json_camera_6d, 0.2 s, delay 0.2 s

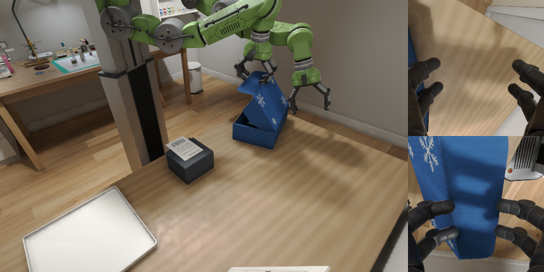R 186 -211 846, 2 72 70, -89 -31 34, 46, tips 19 -31 131, 18 31 130, -18 31 130, -18 -31 130. L 400 -108 849, 30 89 34, 83 -8 -55, 91, tips 19 54 147, 18 -54 147, -18 -54 147, -18 54 147. Base. Camera 554, -6 -80 -59
{"right": {"position": [0.186, -0.211, 0.846], "rotation": [-0.459, 0.625, -0.632, -0.888, -0.306, 0.342], "gripper": 0.046, "thumb": [0.019, -0.031, 0.131], "index": [0.018, 0.031, 0.130], "middle": [-0.018, 0.031, 0.130], "ring": [-0.018, -0.031, 0.130]}, "left": {"position": [0.400, -0.108, 0.849], "rotation": [0.463, -0.446, 0.766, 0.833, -0.076, -0.548], "gripper": 0.091, "thumb": [0.019, 0.054, 0.147], "index": [0.018, -0.054, 0.147], "middle": [-0.018, -0.054, 0.147], "ring": [-0.018, 0.054, 0.147]}, "base": [0.000, 0.000, 0.000]}

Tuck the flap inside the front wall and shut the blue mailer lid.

{"right": {"position": [0.185, -0.211, 0.846], "rotation": [-0.459, 0.625, -0.631, -0.888, -0.307, 0.342], "gripper": 0.046, "thumb": [0.019, -0.031, 0.131], "index": [0.018, 0.031, 0.130], "middle": [-0.018, 0.031, 0.130], "ring": [-0.018, -0.031, 0.130]}, "left": {"position": [0.400, -0.108, 0.849], "rotation": [0.464, -0.445, 0.766, 0.833, -0.076, -0.548], "gripper": 0.091, "thumb": [0.019, 0.053, 0.147], "index": [0.018, -0.054, 0.147], "middle": [-0.018, -0.055, 0.147], "ring": [-0.018, 0.055, 0.147]}, "base": [0.000, 0.000, 0.000]}
